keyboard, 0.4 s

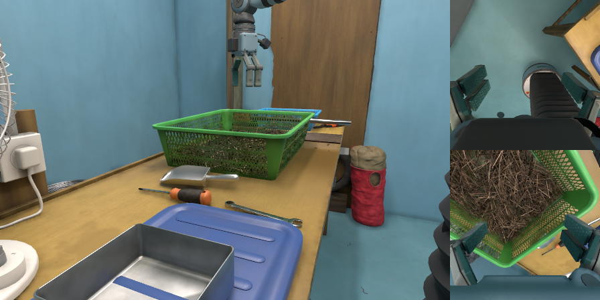R 57 18 874, 0 100 0, 36 0 -93, 120. L 63 69 -113, 0 100 0, -36 0 93, 120. Camera 269, 0 24 97, 100 1 0

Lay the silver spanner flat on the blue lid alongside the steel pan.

R> a2 f13 s36 k3 q14 l3 x66
